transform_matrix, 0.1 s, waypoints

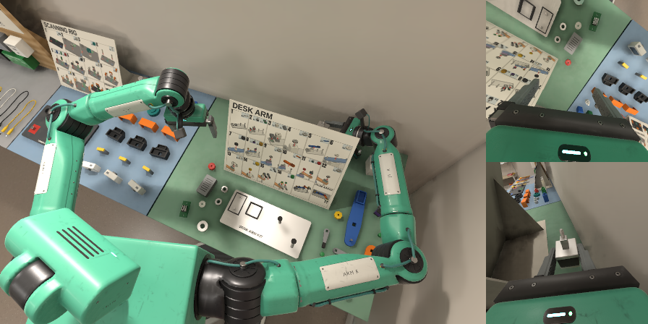R 637 -466 98, 41 81 -41, 89 -46 0, 42. L 499 -50 269, 0 0 -100, 0 100 0, 110. Base. Camera 89 -326 968, 41 15 -90, 11 -99 -11
right matrix: 0.191 0.890 0.414 0.637 0.367 -0.456 0.811 -0.466 0.910 -0.003 -0.414 0.098; gripper: 0.042
left matrix: -1.000 0.000 -0.002 0.499 0.000 1.000 0.002 -0.050 0.002 0.002 -1.000 0.269; gripper: 0.110
base: 0.000 0.000 0.000

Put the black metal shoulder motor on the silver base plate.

right matrix: 0.194 0.889 0.416 0.637 0.363 -0.459 0.811 -0.466 0.912 -0.007 -0.411 0.099; gripper: 0.032
left matrix: -1.000 0.000 -0.001 0.499 0.000 1.000 0.001 -0.050 0.001 0.001 -1.000 0.270
base: 0.000 0.000 0.001
